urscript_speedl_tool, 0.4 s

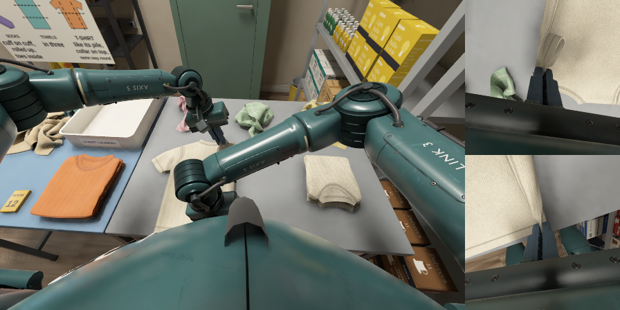R -15 488 171, 27 96 -1, 96 -27 -4, 3. L -37 432 407, 35 94 -2, -94 35 5, 3. Base. Head 3 51. Camera 1354, 0 78 63, 100 0 0

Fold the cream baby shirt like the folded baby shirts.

speedl(in_tool([-0.003, -0.025, 0.005, -0.43, 0.00, 0.00]), a=5) # right
rq_move(255) # right
speedl(in_tool([0.006, 0.096, 0.020, 0.38, 0.00, 0.00]), a=5) # left
rq_move(253) # left
set_base([0.000, 0.000, 0.000])
set_head([0.00, 0.00])
